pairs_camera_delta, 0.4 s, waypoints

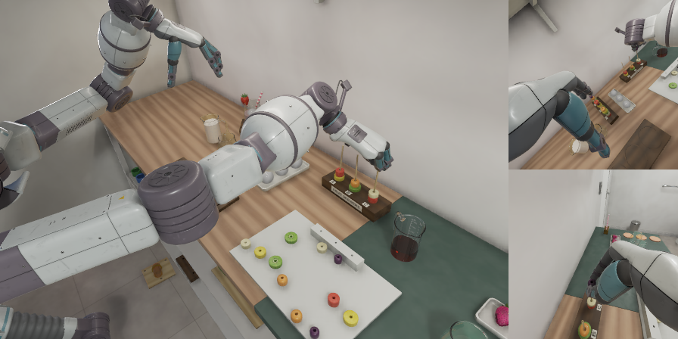R 339 -17 921, 49 51 71, 54 46 -70, 4, tips 23 41 153, 24 75 155, 9 56 78. L -175 -275 990, 11 79 60, -94 28 -19, 119, tips 21 14 152, 30 -130 154, 6 -130 154. Base. Camera 756, -11 -79 -60

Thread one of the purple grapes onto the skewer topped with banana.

R: position x=+1 y=+6 z=+6 rotation rx=-0.1 ry=-0.2 rz=+0.2 grip=-4 thumb thumb_x=+3 thumb_y=+24 thumb_z=-8 index index_x=+4 index_y=-24 index_z=-10 middle middle_x=+0 middle_y=+0 middle_z=+0 | L: position x=+1 y=+0 z=+1 | base forward=+0 left=+0 turn_left=+0.0
